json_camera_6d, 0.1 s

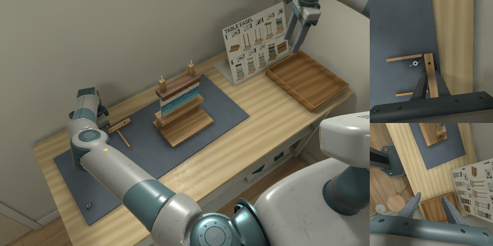R 411 -310 1024, 1 57 82, -13 -81 57, 69. L -368 47 1232, 0 56 83, -60 -66 45, 25. Base. Camera 1061, -1 -57 -82
{"right": {"position": [0.411, -0.310, 1.024], "rotation": [-0.992, 0.108, -0.066, -0.126, -0.814, 0.567], "gripper": 0.069}, "left": {"position": [-0.368, 0.047, 1.232], "rotation": [-0.798, 0.499, -0.338, -0.603, -0.658, 0.451], "gripper": 0.025}, "base": [0.000, 0.000, 0.000]}

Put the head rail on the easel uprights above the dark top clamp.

{"right": {"position": [0.411, -0.310, 1.024], "rotation": [-0.992, 0.107, -0.067, -0.126, -0.814, 0.567], "gripper": 0.069}, "left": {"position": [-0.369, 0.045, 1.229], "rotation": [-0.797, 0.500, -0.339, -0.604, -0.659, 0.449], "gripper": 0.000}, "base": [0.000, 0.000, -0.001]}
